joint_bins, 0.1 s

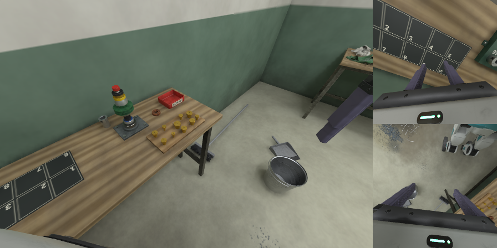R joints 134 59 -110 106 -64 102 -134, 399 -300 325, 0 0 -100, 0 100 0, 128. L joints 89 129 -92 84 86 -84 46, 68 747 130, -1 10 -99, -100 -1 1, 58. Torso joints 374. Base. Camera 150 17 547, 70 15 -70, 21 -98 0

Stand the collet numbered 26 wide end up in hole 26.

128 128 128 128 128 128 128 255 128 128 128 127 128 128 128 116 128 147 128 116
